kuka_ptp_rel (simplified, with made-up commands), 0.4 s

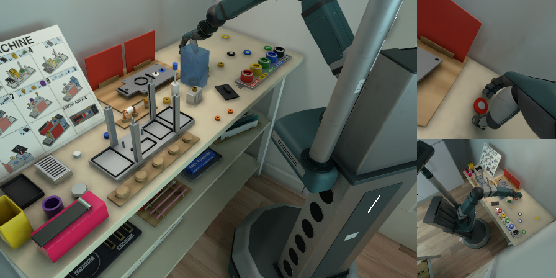R joints -27 38 89 15 10, 638 323 863, -3 10 -99, 94 33 0, 51, tips 15 14 124, 24 80 125, 6 80 125. Torso joints 525. Base. Camera -496 670 1471, 69 -29 -66, -33 -94 7

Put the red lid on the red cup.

PTP_REL {A1 -0.02, A2 0.58, A3 0.11, A4 -0.68, A5 0.02}
GRIP(45.5)
SET_thumb({thumb_x 0.0, thumb_y 3.7, thumb_z 0.0})
SET_index({index_x 0.0, index_y -3.4, index_z 0.4})
SET_middle({middle_x 0.0, middle_y -4.6, middle_z 0.0})
